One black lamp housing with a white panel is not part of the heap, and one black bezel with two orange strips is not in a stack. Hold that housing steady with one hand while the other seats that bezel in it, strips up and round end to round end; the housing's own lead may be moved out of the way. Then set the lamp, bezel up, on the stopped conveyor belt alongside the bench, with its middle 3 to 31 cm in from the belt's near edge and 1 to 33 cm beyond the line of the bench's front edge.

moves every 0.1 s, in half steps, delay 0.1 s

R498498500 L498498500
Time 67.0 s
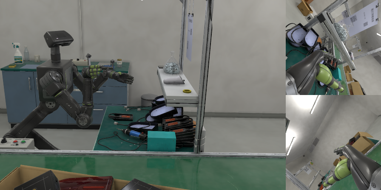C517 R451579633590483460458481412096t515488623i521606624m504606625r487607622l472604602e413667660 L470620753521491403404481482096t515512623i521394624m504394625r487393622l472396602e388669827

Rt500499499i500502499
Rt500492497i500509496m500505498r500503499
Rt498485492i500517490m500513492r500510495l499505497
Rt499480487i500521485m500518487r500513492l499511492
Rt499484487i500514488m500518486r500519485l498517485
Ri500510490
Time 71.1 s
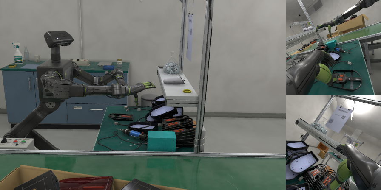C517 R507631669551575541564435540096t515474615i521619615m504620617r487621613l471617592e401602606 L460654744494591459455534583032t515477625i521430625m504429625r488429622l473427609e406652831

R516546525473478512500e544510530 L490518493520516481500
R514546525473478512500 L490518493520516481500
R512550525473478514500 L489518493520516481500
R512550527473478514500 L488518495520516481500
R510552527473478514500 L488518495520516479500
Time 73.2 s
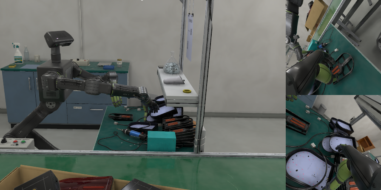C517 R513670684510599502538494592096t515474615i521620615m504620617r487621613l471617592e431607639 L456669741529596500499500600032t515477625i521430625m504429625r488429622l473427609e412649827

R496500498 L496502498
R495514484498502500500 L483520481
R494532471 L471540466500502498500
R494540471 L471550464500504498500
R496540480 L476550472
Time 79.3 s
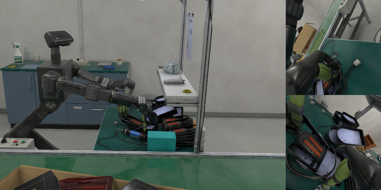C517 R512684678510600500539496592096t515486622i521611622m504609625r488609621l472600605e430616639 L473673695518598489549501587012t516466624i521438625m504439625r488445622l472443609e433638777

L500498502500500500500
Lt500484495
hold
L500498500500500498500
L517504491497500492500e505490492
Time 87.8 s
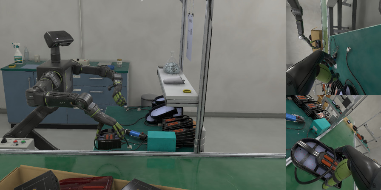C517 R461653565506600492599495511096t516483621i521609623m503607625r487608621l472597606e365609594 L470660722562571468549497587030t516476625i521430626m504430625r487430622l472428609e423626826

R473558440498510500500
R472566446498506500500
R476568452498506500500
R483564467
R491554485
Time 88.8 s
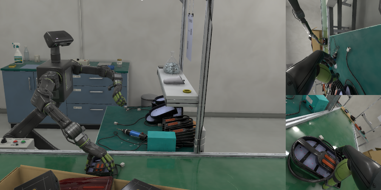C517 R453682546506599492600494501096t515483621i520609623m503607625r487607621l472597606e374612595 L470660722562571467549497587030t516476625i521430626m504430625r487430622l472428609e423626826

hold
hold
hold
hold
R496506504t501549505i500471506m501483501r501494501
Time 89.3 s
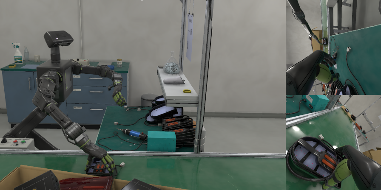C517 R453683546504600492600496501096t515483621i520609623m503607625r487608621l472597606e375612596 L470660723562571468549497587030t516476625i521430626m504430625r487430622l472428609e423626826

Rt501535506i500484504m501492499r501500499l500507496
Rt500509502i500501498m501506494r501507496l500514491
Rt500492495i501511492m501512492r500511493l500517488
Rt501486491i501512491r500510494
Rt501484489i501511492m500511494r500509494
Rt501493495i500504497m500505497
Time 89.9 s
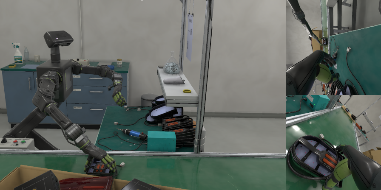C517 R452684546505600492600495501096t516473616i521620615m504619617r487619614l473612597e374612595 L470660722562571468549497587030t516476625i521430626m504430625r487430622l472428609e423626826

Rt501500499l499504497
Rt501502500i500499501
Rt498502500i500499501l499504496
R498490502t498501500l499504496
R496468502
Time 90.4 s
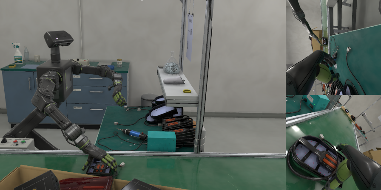C517 R452684546505599491600495501096t517471613i521622613m504623615r488623611l472615594e374612595 L470660722562571467549497587030t516476625i521430626m504430625r487430622l472428609e423626826

R494446504
R487436507498500500500
R481432513494500500500
R470428520484502499500
R460424527476502500500e412510499 Le502500496
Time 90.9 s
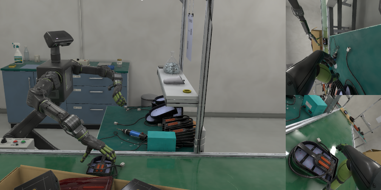C517 R450669547505599488600495501096t514472613i521622614m504623615r488623611l472617593e360612594 L470660722562571467549497587030t516476625i521430626m504430625r487430622l472428609e423626826

R452416528472502500500
R447412530468502499500
R464434523476500500500t501500500
R485472511
hold
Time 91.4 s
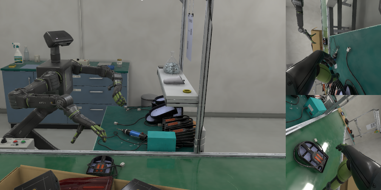C517 R439650552506593465600494501096t514472613i521622614m504623615r488623611l472617593e343613596 L469660722562571467549497587030t516476625i521430626m504430625r487430622l472428609e423626826

hold
R500498502500500500500
hold
hold
hold
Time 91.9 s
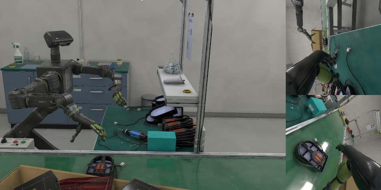C517 R439650552505593464600495501096t515472614i521622614m504623615r488623611l472617593e343613596 L470660722562571468549497587030t516476625i521430626m504430625r487430622l472428609e423626826

hold
hold
hold
hold
hold
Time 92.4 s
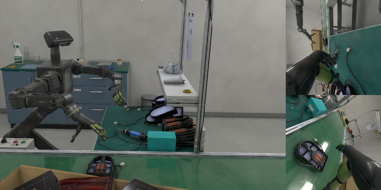C517 R439650552505593464600495501096t515472614i521622614m504623615r488623611l472617593e343613596 L470660722562571468549497587030t516476625i521430626m504430625r487430622l472428609e423626826

hold
hold
hold
hold
hold
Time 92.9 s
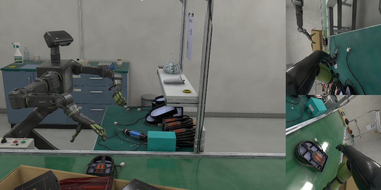C517 R439650552505593464600495501096t515472614i521622614m504623615r488623611l472617593e343613596 L470660722562571468549497587030t516476625i521430626m504430625r487430622l472428609e423626826

done
